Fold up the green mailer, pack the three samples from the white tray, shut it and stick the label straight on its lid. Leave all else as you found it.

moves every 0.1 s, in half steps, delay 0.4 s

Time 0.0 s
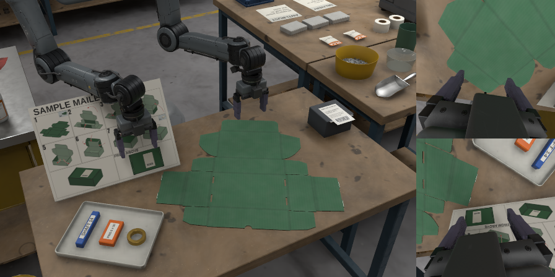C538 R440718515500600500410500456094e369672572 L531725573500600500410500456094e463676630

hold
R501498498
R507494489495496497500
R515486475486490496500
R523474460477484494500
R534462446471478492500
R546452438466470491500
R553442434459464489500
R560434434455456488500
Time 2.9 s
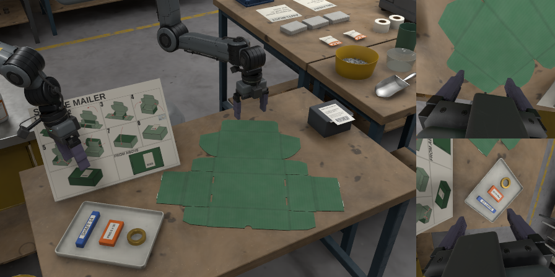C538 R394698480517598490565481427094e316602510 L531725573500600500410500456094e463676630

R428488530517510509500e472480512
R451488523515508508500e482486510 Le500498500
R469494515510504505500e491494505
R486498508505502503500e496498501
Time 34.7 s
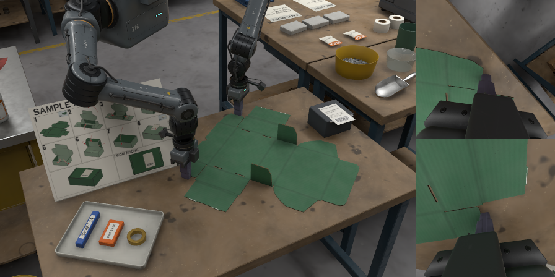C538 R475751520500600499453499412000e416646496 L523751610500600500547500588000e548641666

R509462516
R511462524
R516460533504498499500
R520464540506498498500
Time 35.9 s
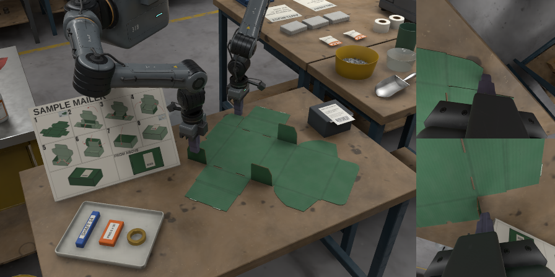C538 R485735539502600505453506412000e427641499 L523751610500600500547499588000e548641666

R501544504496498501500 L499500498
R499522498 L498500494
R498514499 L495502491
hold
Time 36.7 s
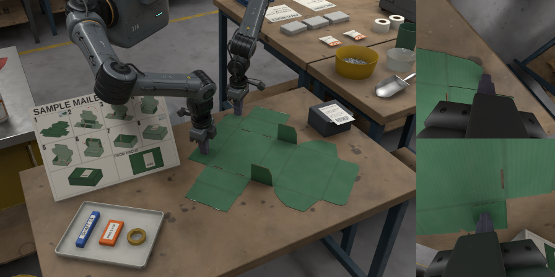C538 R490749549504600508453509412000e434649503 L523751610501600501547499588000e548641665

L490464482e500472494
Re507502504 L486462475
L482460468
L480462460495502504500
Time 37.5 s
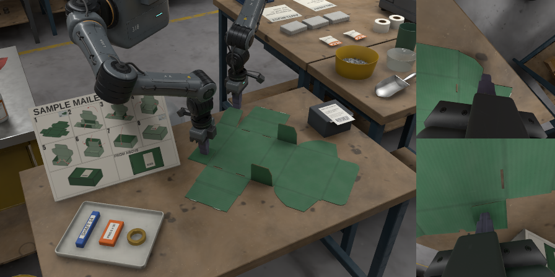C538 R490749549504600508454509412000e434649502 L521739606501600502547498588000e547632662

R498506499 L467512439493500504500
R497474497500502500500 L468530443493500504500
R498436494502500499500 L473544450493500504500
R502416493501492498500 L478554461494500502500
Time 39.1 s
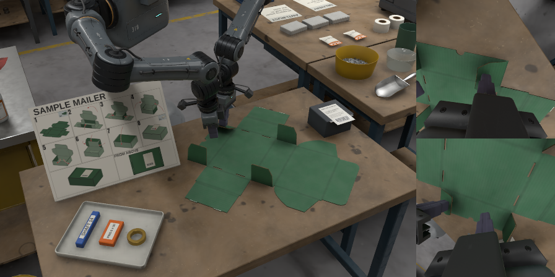C538 R501733552513598515512514402000e436640502 L508738582496599490547511588000e543635647

R541514517499438484500 L498500530485498456533e465476437
R536514516499440484500 L498500534483498451500e429460394
R534512517501444483500 L499498538485496448500e398478368
R521508508501464489500 L499496523488498466500
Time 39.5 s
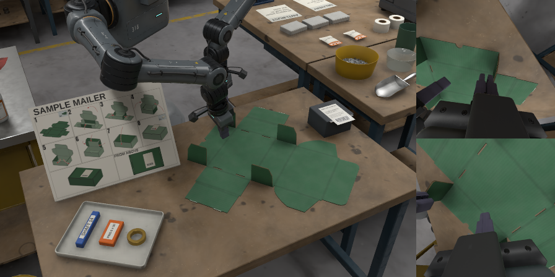C538 R510736556516596523558510419000e441640505 L508730587518597483548507588014e541629644

R507504502 L498498507494500487500
hold
hold
hold
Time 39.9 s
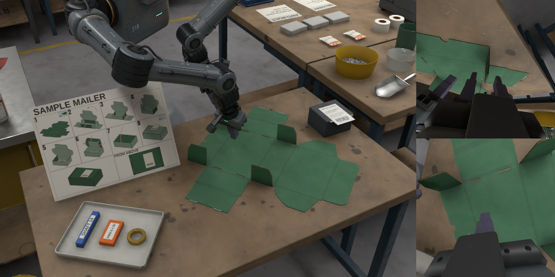C538 R518739559516594530587501451000e447641509 L507729595550582472548501588039e525624623

hold
hold
L500500500
hold
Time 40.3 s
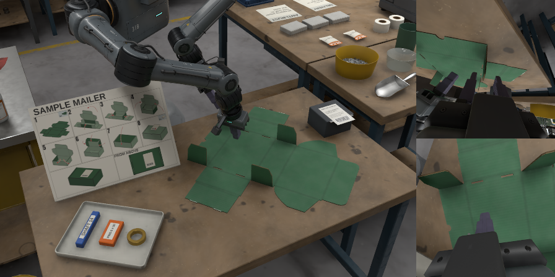C538 R519739559516594531588500453000e447641509 L508729595553580471548501588039e524624622

hold
hold
R501524498500498500500 L507524494e488504489
R501546496 L514546490502498499460e482506482
R499544496498498501500 L516550489e490520488
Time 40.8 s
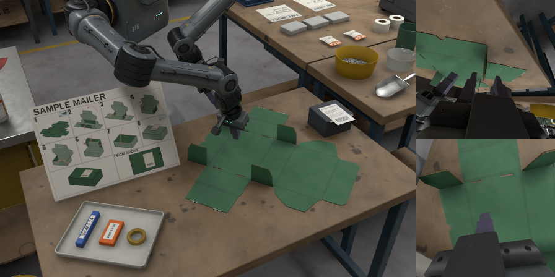C538 R519739559516594531588500453000e447641509 L508729595553580471548500588039e524625622

R499530496 L514546490500498500500
R502522499 L508528491
R502520499 L500508494
R500512500 L496500495
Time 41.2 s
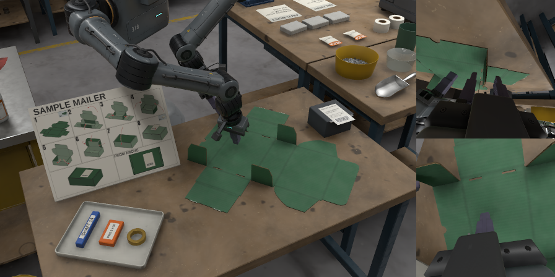C538 R519746559515594531589501454000e448644510 L510736594553580472547499588039e522625620

L497500497
hold
R498510501499500498500 L500500500501500502500
L506498498506500515500
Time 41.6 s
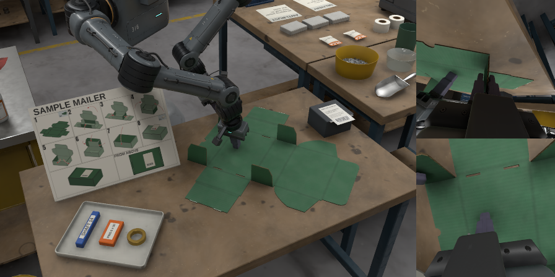C538 R519749558515594530589500454000e449646511 L511741592554580472546500589007e521630619

L513494494514500527500
L517492493516498533500
L519494492516498533500
L520494490514500533500
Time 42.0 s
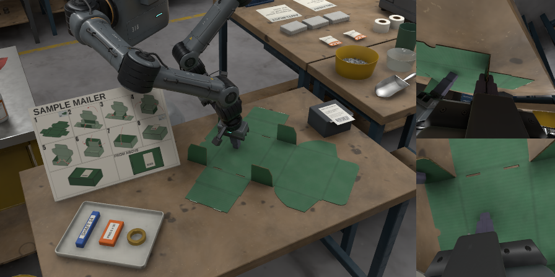C538 R519749558516594530589500454000e449646511 L511740591550583474546499589006e524628622

R498510501 L520496490514500533500e532486553
L522498489514498533500
L522500489516498533500
L522502489516498533500
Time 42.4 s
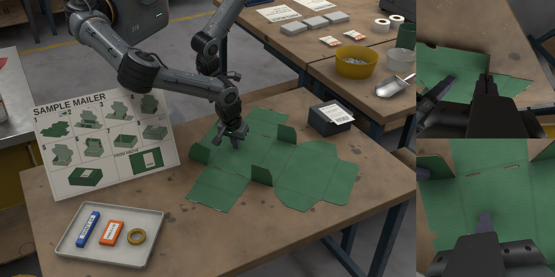C538 R519749558516594530589499454000e449646511 L514738590527595487547499588006e535623636

L522504489515498531500
L520506490515498531500
L520508490515498531500
L521510492515498531500
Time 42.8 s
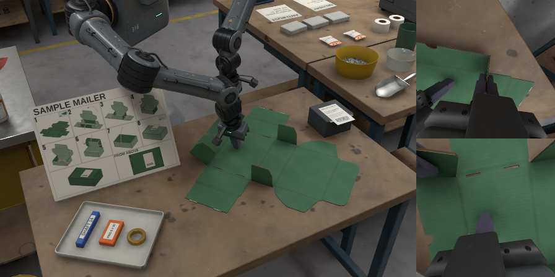C538 R519749558516594530589499454000e449646511 L517737588501600500547499588006e539622642

L519512492515498529500
L517514495515498529500
R496506501500500500514 L515514495515498529500
R491476505 L510514497509498516500
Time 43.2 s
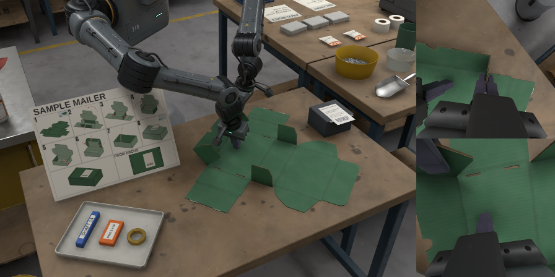C538 R519749558516594530589499454000e449646511 L520736586478597512547500588006e539625641

R483440507500500500530
R480416510e477448480 L498510501
R475414514499500496532e474446476
R463436523495498485500
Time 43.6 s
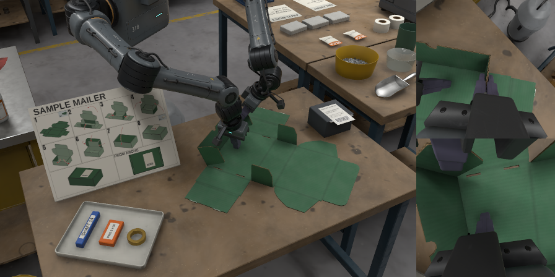C538 R518747559516594530589500454000e448645510 L524737584456587523546500589006e532633630

R451462531493498475506
R448484534491498471500
R453498533493498469500
R464518525494500473500
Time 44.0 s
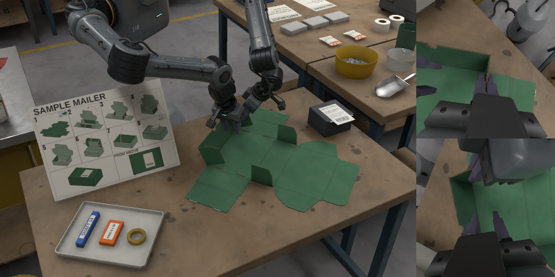C538 R514731561520594529589496454036e444637506 L524737584457587523547500589006e532633630

R480534516494500479461
R499544504e496532501
R511546495e505524503
R511530495e505516503
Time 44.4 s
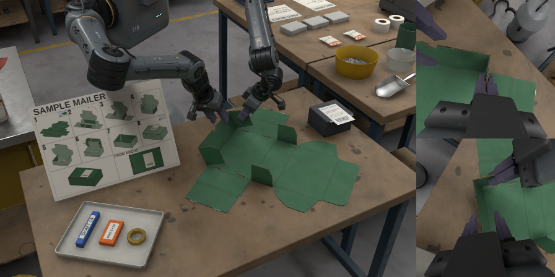C538 R504729568540589523586473456039e432637500 L524737584457587522547500588006e532633631

Re502506501
hold
R499500498500500500500 L497510503502500499528
hold
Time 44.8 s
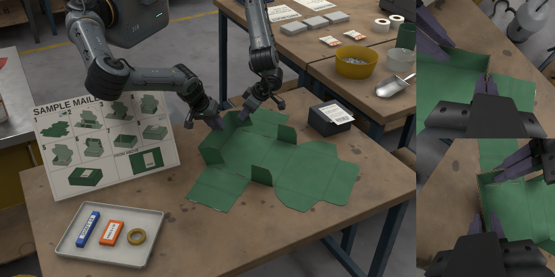C538 R504738569545586521584467457008e430645500 L524737584457587522546500589006e532633630

L494508502499500498500
hold
hold
hold
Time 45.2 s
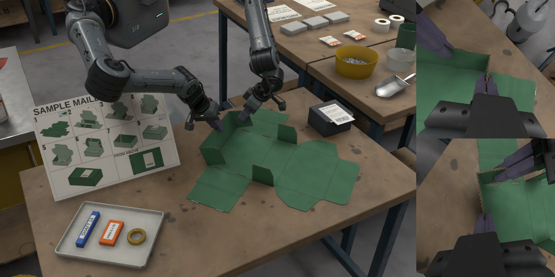C538 R504738569547586521583465458003e429645500 L524737584456587523546500589006e531634629

hold
hold
R498504501503500503500 L502494499
R504502499508500514500 L514468498500498500500
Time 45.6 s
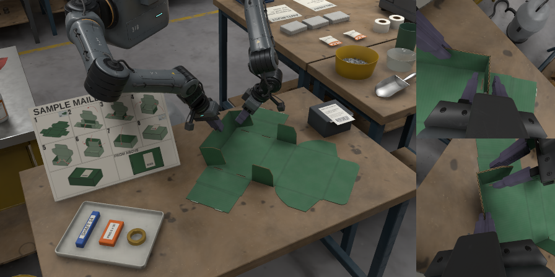C538 R505738569547586521583465457003e429645500 L524738584457587523546500589034e532634630

R509502495516500525500 L525442493501494498505
R515502494517500528500 L534446488502484493500
R515504494516500526500 L533466484503474491510
R515506494516500526500 L529484485503468491500
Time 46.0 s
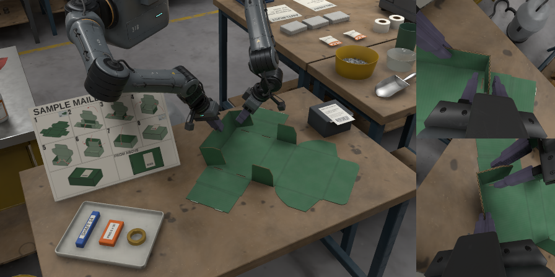C538 R505738568544587523585469457003e431644500 L525735584457587522546500589034e532632630

R513506494516500525500e532494516 L528492483503466489507
R507506496511500516500 L530498483504462486500
L534500480506456484508
L535504479506450484500
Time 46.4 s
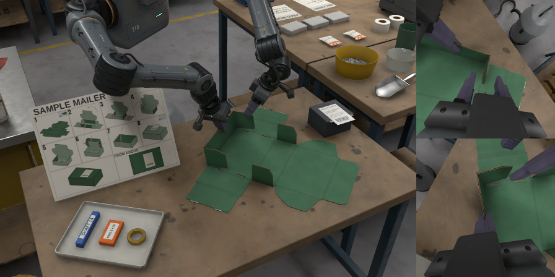C538 R508737567525591533589492455003e436642503 L532726580459590516529496596044e533628632

L541504475505446482508
L544502474506446479500
L543502475506444479508
L543502475505444482500
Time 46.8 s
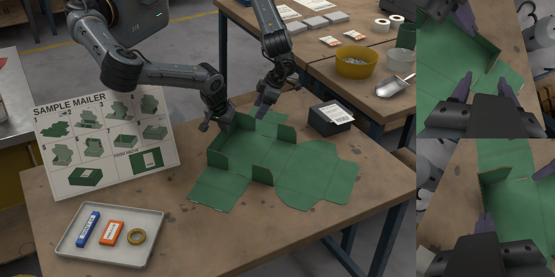C538 R509737566519591537589500455003e439641504 L539726577465593509500491600060e535629634

L546502478507444481508
L543502477506446479500
L541502475506446479508
L544500479506444479500
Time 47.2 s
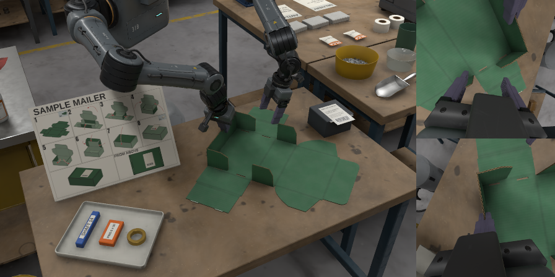C538 R509737566519591537589499455003e439641504 L550727570479598500452490587076e535633635

L540500482505448482500
L526502488503468489500
hold
hold
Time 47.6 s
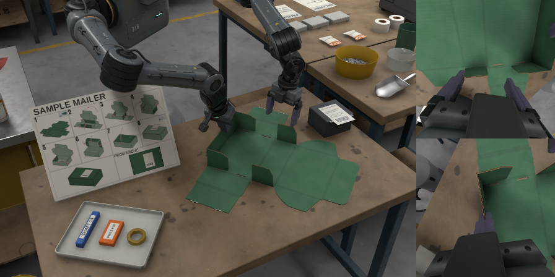C538 R509737566519591537589499455003e439641504 L560727565495600499419496558092e531636629

hold
L500526500
L501554502500500500500
L499564502
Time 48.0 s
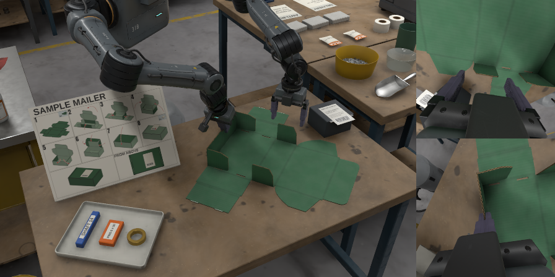C538 R509737566519591537589499455003e439641504 L563727564500600500411500546092e528638625

L499558502
L491536505
L484512509
L490500507
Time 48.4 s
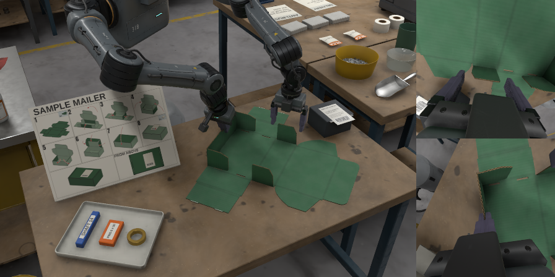C538 R509737566519591537589499455003e439641504 L563736564500600500411500546092e526644623

L495498504
L491488505
L484478509
L477474513499500502500
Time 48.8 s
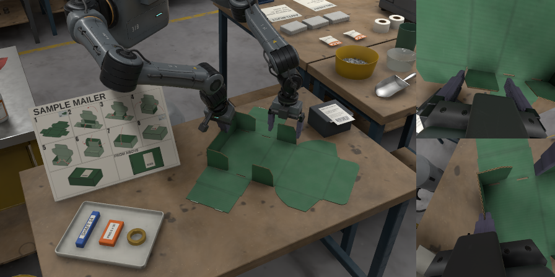C538 R509737566519591537589500455003e439641504 L561741565500600500411500546092e528646626

R500506500500502500500 L472472517495500506495
L466472519493500506500
L461476522495500506490
L457484523497500505500
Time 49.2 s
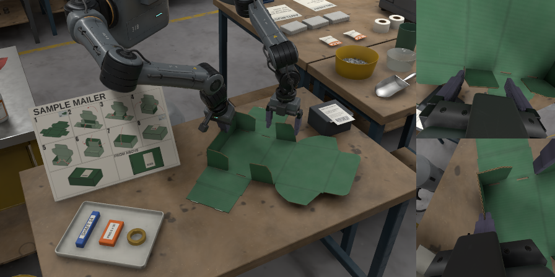C538 R509737566519591538590500455003e439641504 L559737567500600499411500546093e533642631

L454494526498500507495e522490537
L452500527
L450510529
L452518529504500507500
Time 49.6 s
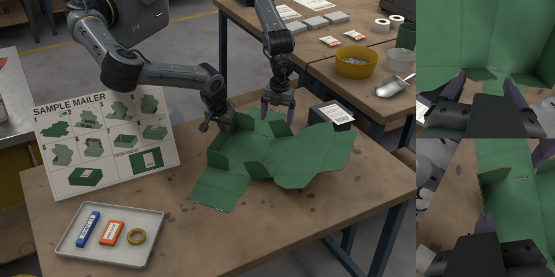C538 R509737566518591538590500456003e439641504 L552731570498600494411501545085e540638643

L454526528
L459532525
L467536522
L482534516
